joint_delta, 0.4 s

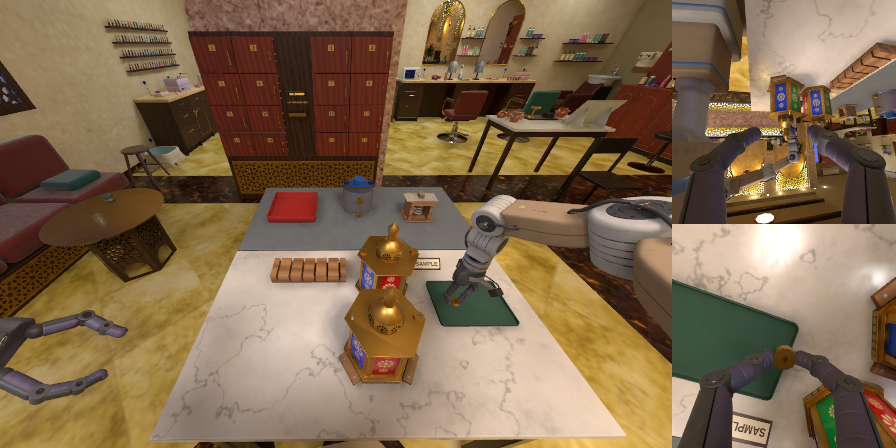R joints 85 41 -116 62 -65 13 15, 419 -425 106, -7 3 -100, -16 99 4, 18, tips 0 -17 146, 0 17 146. L joints 69 90 -74 110 -54 46 -51, 303 327 320, 9 -82 -57, 99 11 0, 49, tips 0 33 146, 0 -32 147. Torso joints 621. Base. Camera 100 -13 702, 77 -12 -63, -15 -99 0

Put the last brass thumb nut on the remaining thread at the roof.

R633391460591435547354486t500510496i500485495 L498501498501503499499501t500500500i500499500 T502 B500500500
